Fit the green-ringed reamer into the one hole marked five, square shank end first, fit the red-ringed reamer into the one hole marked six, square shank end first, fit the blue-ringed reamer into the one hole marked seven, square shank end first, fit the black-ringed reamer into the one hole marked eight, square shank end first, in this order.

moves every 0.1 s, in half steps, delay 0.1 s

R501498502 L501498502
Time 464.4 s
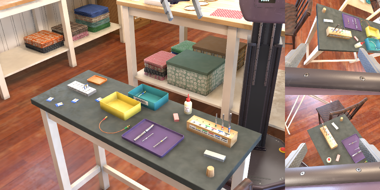C531 R532594535523568430409489459110e524551661 L626624501425559470441461571110e735620549

B503500500
B512501500
B524501500
B534502501
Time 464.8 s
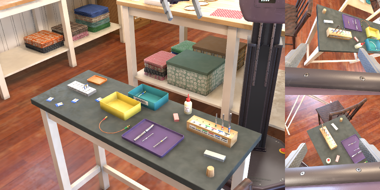C531 R531594532523567430409489459110e523551656 L625623497425559470441461571110e734620543

B542502501
B547502500
B548502500
B546503501
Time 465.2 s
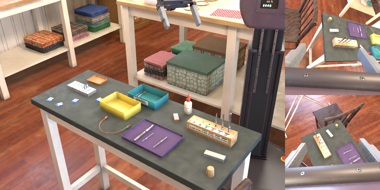C531 R527595510523568430410489459110e518551636 L620624475425559470441461570110e729620524

R504496509 B541502501
B534502500
B524501500
B512501500
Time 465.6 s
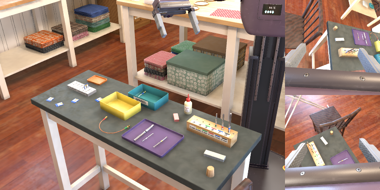C531 R524595495524568430410489459110e516551622 L617624460425559470441461570110e727620509

hold
hold
L503498505
hold
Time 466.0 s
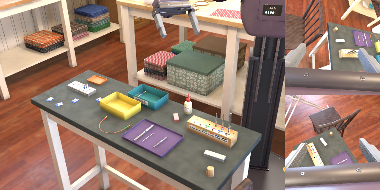C531 R524594496523567430410489459110e516551621 L617624461425559470441461571110e727620509

hold
hold
hold
hold
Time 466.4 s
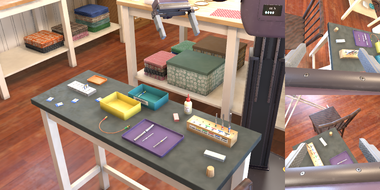C531 R524595494524568430410489459110e515551620 L617624460425559470441461570110e726620508

R505504504502504496500
R508514501506508491500
R513526498508514484500
R519536499510520480483
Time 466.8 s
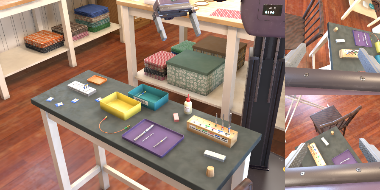C531 R525597495524569431407495462110e515551620 L617624460425559470441461570110e727620509

R529548499517524476500
R537558500523530471460
R546574502529534472500
R553586506536534474460
